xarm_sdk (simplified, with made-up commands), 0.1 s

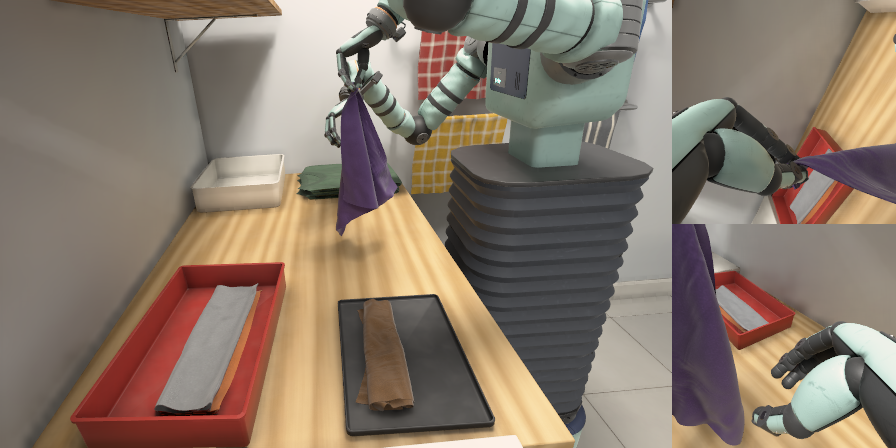R 444 -55 1032, -21 50 -84, 92 38 0, 29, tips 13 18 105, 18 60 106, 3 60 105. L 436 65 1170, 9 29 -95, -99 10 -6, 0, tips 14 -33 105, 16 -42 105, 3 -36 105. Base. Camera 493 907 1258, -1 -90 -43, -100 3 -5
right.set_servo_cartesian([444.4, -54.5, 1032.3, 180.0, -33.0, 112.4])
right.set_gripper_position(302)
right.move_thumb(12.6, 18.4, 104.7)
right.move_index(17.7, 59.7, 105.7)
right.move_middle(3.2, 59.6, 105.3)
left.set_servo_cartesian([435.5, 65.4, 1170.2, -176.1, 17.5, -94.4])
left.set_gripper_position(0)
left.move_thumb(14.2, -33.4, 105.0)
left.move_index(16.2, -42.4, 105.5)
left.move_middle(2.9, -35.5, 104.6)
base.move(0.0, 0.0, 0.0)

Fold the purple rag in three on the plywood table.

right.set_servo_cartesian([449.9, -69.5, 1019.8, 180.4, -36.5, 115.8])
right.set_gripper_position(303)
right.move_thumb(12.8, 18.5, 104.4)
right.move_index(17.7, 59.7, 105.8)
right.move_middle(3.6, 60.0, 104.9)
left.set_servo_cartesian([435.5, 65.3, 1170.2, -176.1, 17.5, -94.4])
left.move_thumb(15.0, -54.1, 96.2)
left.move_index(16.2, -28.2, 98.9)
left.move_middle(3.9, -31.4, 101.3)
base.move(0.0, -0.2, 0.0)
